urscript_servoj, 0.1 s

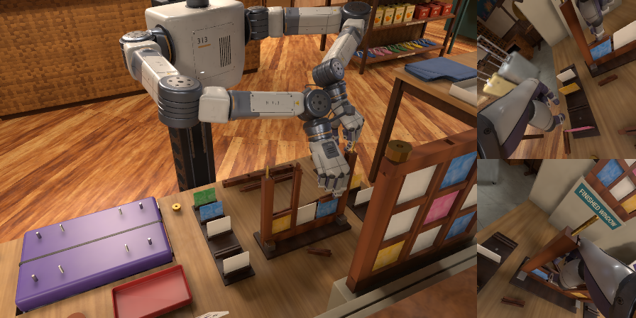R joints 89 13 -99 80 52 -78 90, 653 -12 136, 1 0 -100, 96 -28 1, 10, tips 15 29 125, 15 64 126, 7 44 70, -10 41 63, -21 40 56. L joints 94 50 -107 119 48 -65 79, 536 177 130, -1 0 -100, -100 3 1, 11, tips 15 -28 124, 15 -65 125, 7 -44 74, -10 -40 66, -21 -39 59. Torso joints 711. Base. Camera 1019 -579 719, -64 48 -60, 61 79 -3
servoj([1.5476, 0.2266, -1.7257, 1.3971, 0.9108, -1.3689, 1.5778]) # right
rq_move(229) # right
set_thumb([0.015, 0.029, 0.125]) # right
set_index([0.015, 0.064, 0.126]) # right
set_middle([0.007, 0.044, 0.070]) # right
set_ring([-0.010, 0.041, 0.063]) # right
set_little([-0.021, 0.040, 0.056]) # right
servoj([1.6387, 0.8812, -1.8655, 2.0711, 0.8459, -1.1424, 1.3762]) # left
rq_move(225) # left
set_thumb([0.015, -0.028, 0.124]) # left
set_index([0.015, -0.065, 0.125]) # left
set_middle([0.007, -0.044, 0.074]) # left
set_ring([-0.010, -0.040, 0.066]) # left
set_little([-0.021, -0.039, 0.059]) # left
set_torso([0.711])
set_base([0.000, 0.000, 0.0000])

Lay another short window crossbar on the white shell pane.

servoj([1.5860, 0.3463, -1.7009, 1.4130, 0.9626, -1.2612, 1.3766]) # right
rq_move(231) # right
set_thumb([0.015, 0.030, 0.125]) # right
set_index([0.014, 0.063, 0.125]) # right
set_middle([0.007, 0.044, 0.072]) # right
set_ring([-0.010, 0.042, 0.064]) # right
set_little([-0.021, 0.040, 0.058]) # right
servoj([1.5615, 0.7131, -1.8711, 1.9558, 0.7827, -1.1187, 1.4302]) # left
rq_move(223) # left
set_index([0.015, -0.066, 0.125]) # left
set_middle([0.006, -0.043, 0.073]) # left
set_little([-0.021, -0.039, 0.060]) # left
set_torso([0.712])
set_base([0.000, 0.000, 0.0002])
